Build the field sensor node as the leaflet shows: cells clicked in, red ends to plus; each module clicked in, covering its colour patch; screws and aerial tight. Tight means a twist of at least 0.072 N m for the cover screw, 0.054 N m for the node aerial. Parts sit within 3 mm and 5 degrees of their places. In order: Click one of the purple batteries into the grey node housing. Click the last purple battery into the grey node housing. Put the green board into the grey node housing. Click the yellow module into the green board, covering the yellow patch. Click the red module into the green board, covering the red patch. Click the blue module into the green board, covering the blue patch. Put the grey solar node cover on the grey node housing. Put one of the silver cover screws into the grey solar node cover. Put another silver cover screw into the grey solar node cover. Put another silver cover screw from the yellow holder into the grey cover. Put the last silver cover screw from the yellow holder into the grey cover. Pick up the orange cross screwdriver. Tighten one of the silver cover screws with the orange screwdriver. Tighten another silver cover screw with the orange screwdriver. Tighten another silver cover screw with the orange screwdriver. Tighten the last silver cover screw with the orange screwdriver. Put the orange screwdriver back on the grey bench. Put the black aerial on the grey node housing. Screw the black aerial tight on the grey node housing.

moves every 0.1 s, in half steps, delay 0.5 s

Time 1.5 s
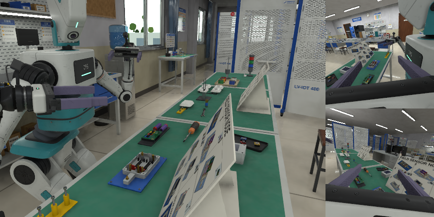C517 R454540423587507549549504413128e358595418 L453525544502516401400496497128e439588620

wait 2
R502500503
R506498505502498499500
R512498509504496499500
R515498513506494498500e522506499
R519496518506492498500e529510498
R523496523506490498500e529506495
R526494528509488498500e532506496
R530492533509488498500e536506498
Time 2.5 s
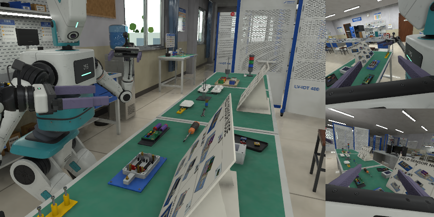C517 R455540424586506550550504414128e359595418 L453525544502516401400496497128e439588620

R535490539508486497500e540506497
R535490546509484498500e545506496
R536488551509482498500e549504495
R535486556509482498500e552502496
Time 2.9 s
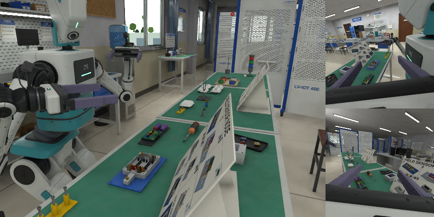C517 R459539429582502557556508418128e364596417 L453525544502516401400496497128e439588620

R536484563507480500500e556500495
R536484571504478499500e559496495
R535484576503478500500e561492494
R532484581502478503500e562488496
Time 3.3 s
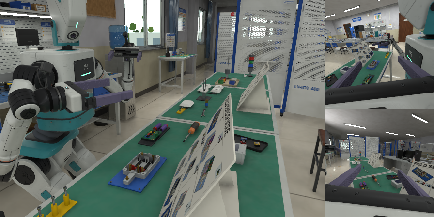C517 R467537438575497566566512426128e373597416 L453525544502516401400496497128e439588620

R528486589500478503500e562484496
R523488593498476501500
R520490595495476504500
R517494598492478503500
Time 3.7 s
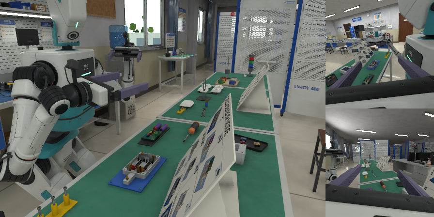C517 R475534453563493577577515438128e386597415 L453525544502516401400496497128e439588620

R511500600491480504500e559468495
R507506598488480504500e557462492
R503512596484480505500e558458494
R500520593482482506500e555456496
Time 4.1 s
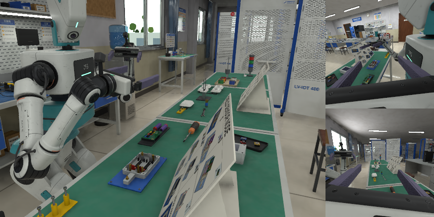C517 R481531473548495588587517454128e400593414 L453525544502516401400496497128e439588620

R498528587482486506500e548454496
R495536579479488506500e545452496
R496542571476488505500e544446494
R497548562475490504500e539444495
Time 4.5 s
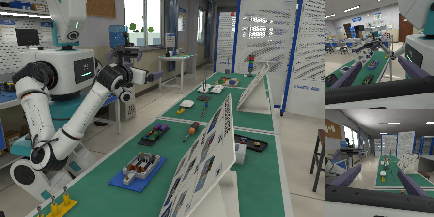C517 R484531496532505595593516467128e415586413 L453525544502516401400496497128e439588620

R499554551475494504500e533446497
R502560542474496502500e529446495
R504562532474498502500e526444495
R507562520474500502500e521444494
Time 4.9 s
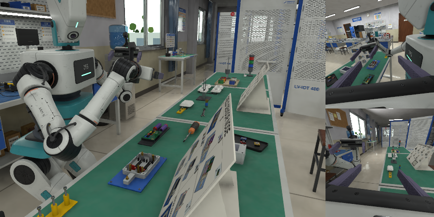C517 R483538515521521596596516476128e426576412 L453525544502516401400496497128e439588620

R510562510474502502500e518448497
R511562502476502501500e516452501
R514558495476504501500e513454500
R516554485477504500500e510452500
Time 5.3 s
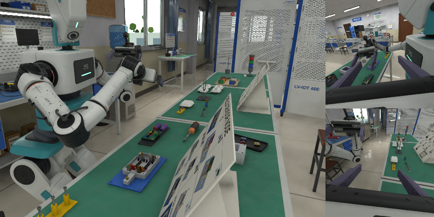C517 R483551526515540591596514478128e434563412 L453525544502516401400496497128e439588620

R517552479479504499500e507452500
R519546475480506500500e504456495
R519540475482508499500e503462498
R518536474484506499500e500468497
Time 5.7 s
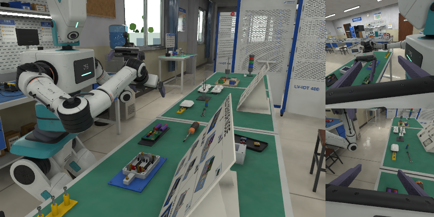C517 R485565528515556581596511474128e439552411 L453525544502516401400496497128e439588620

R515530473486506498500e502468499
R513526475487506500500e502476499
R513520478490504500500e500482500
R511516482492504499500e500484500
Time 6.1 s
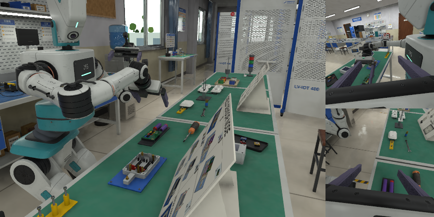C517 R489576523519569570595506469128e440542411 L453525544502516401400496497128e439588620

R508514487492502499500e500488500
R504508492e500492500
R504502495e499496498
R500500497500502500500
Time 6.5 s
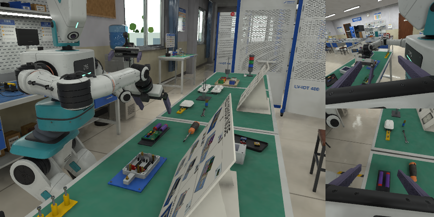C517 R493582517522575562593502464128e440536410 L453525544502516401400496497128e439588621

R500502500
hold
hold
R498506501500500500460
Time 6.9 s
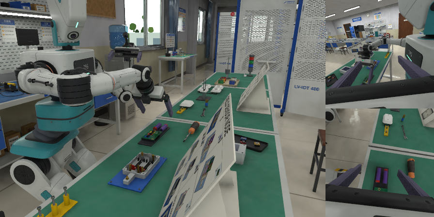C517 R494584515523578559593500463128e440533411 L453525544502516401400496497128e439588620

R498514501500500500460
R500518500500500500460
R500518500500500500460
R500518500500500500460
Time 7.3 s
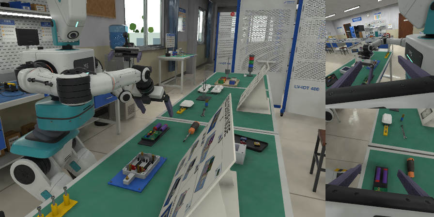C517 R495585514524578558593500462128e440533410 L453525544502516401400496497128e439588620

R500516500500500500460
R500510500500500500466
hold
hold
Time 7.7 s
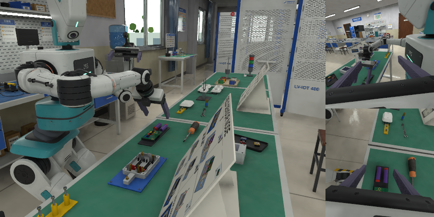C517 R494588515524578558593500463085e440534410 L453525544502516401400496497128e439588620

hold
R502516503
R503532508
R503536508
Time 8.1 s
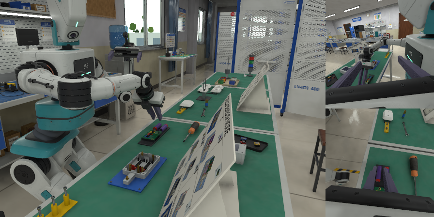C517 R494591515523578558593500463023e440535410 L453525544502516401400496497128e439588620

R501532504
R500528503
R500524500
hold
R500502500
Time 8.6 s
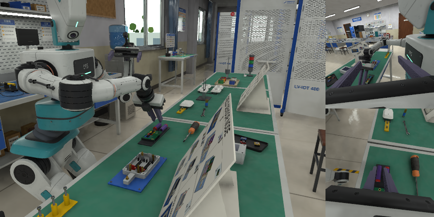C517 R495594515524578558593500463023e441537411 L453525544502516401400496497128e439588620

R500500500500498500477
hold
hold
hold
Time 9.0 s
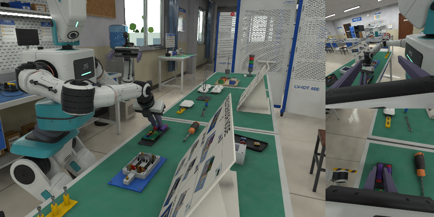C517 R495600516523578558593500463023e441540412 L453525544502516401400496497128e439588620

hold
hold
hold
hold
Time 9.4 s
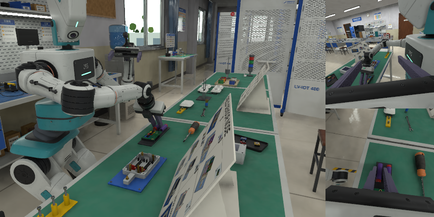C517 R495601516523578559593500463023e441541412 L453525544502516401400496497128e439588620

R500480500
R499458496
R495444471
R489444443
R483454415500500500500e442478444 Le501500502
R481466396e426484439
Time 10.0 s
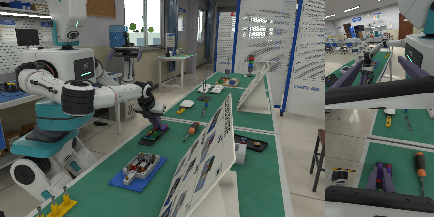C517 R495601516523578559593500463017e441541412 L453525544502516401400496497128e439588620

R481476389
R481482389
R480486387
R478492386
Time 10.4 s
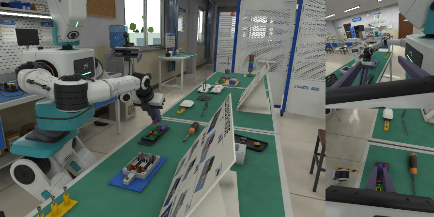C517 R494590509523578559593500463017e437536407 L453525544502516401400496497128e439588620

R480496385
R481498386
R481502386
R481508386
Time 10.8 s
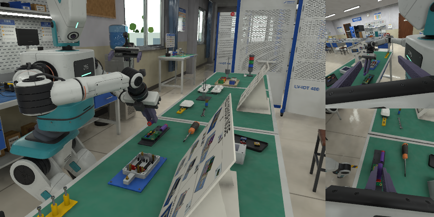C517 R490584486524577559593500463017e419535394 L453525544502516401400496497128e439588621

R480516387
R481524396
R487534427
R493540460
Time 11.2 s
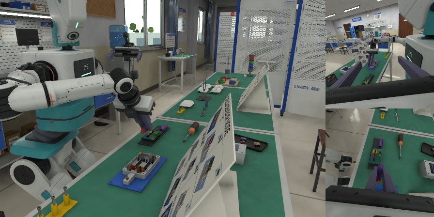C517 R485582460524577559593500463017e402536387 L453525544502516401400496497128e439588621

R498526484
R500508497
hold
hold
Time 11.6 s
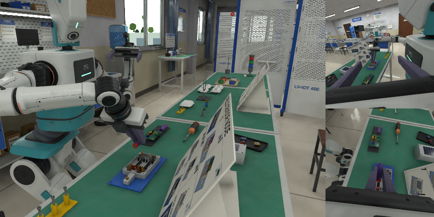C517 R481585436523577559593500463017e390537385 L453525544502516401400496497128e439588621

hold
hold
R502508506
R504514512
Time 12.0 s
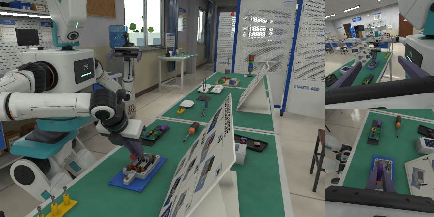C517 R480590430523577559593500463017e389537385 L453525544502516401400496497128e439588621

R503512510
hold
hold
hold
R500510500e503494498
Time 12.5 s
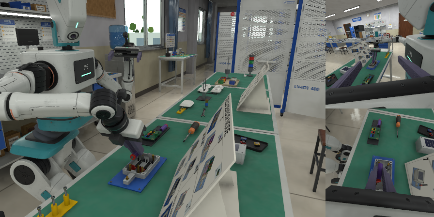C517 R480591431523578559593500463017e389537385 L453525544502516401400496497128e439588621

R500522500
R500522500
R500522500
R500518500
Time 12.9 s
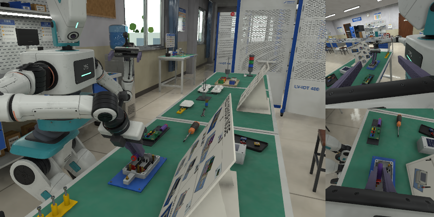C517 R480593432523578559593500463017e390538385 L453525544502516401400496497128e439588621

R500518500
R500518503
R501520502
R501514502
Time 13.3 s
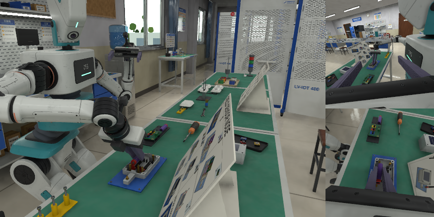C517 R480597432523578559593500463017e390537385 L453525544502516401400496497128e439588620

hold
hold
R501504502
R501498502
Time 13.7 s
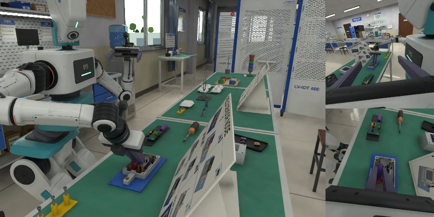C517 R480600432524577559593500463017e390538385 L453525544502516401400496497128e439588620

R501496502
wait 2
R501498502
R501498502500498500514
R501498502500498500504
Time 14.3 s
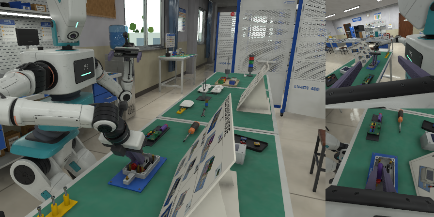C517 R480600432523577559593500463017e390538385 L453525544502516401400496497128e439588620

hold
hold
hold
R492500503
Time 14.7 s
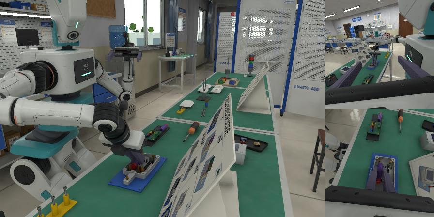C517 R480600432523578559593500463017e390538385 L453525544502516401400496497128e439588620

hold
hold
hold
R497482500
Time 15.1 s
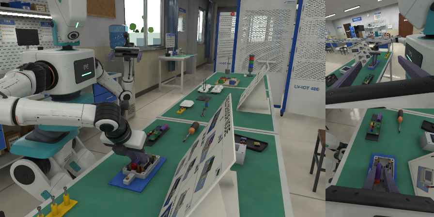C517 R481599432523578559593500464021e391538385 L453525544502516401400496497128e439588620

R498462501
R502444513
R507442530500500500505
R517452562
R523464590
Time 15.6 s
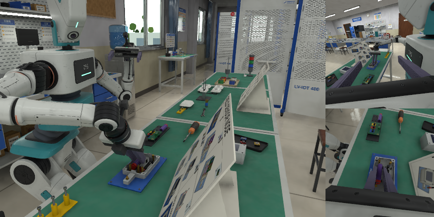C517 R480599432523578559593500464020e391538385 L453525544502516401400496497128e439588620

R529474604500500500497e556492508
R531482607e564492514
R528490607e567496519
R528494607e569496525
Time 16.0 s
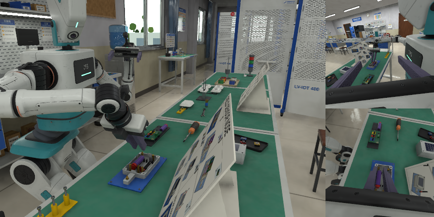C517 R482587437523578559593500464022e391537385 L453525544502516401400496497128e439588620

R530496608e573494530
R530500608e575496536
R528506607e576494543
R528510607e576494550
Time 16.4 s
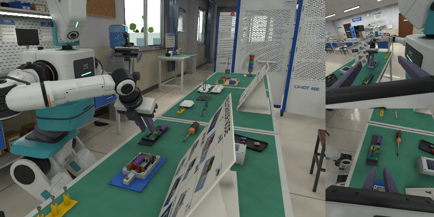C517 R488582460523578558593500464026e403535388 L453525544502516401400496497128e439588620

R529518604502502499500e572498555
R526526596
R521532570
R512534542
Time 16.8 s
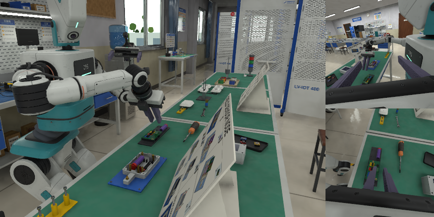C517 R494582485522578558593500464023e421534395 L453525544502516401400496497128e439588621

R505522516
hold
hold
hold
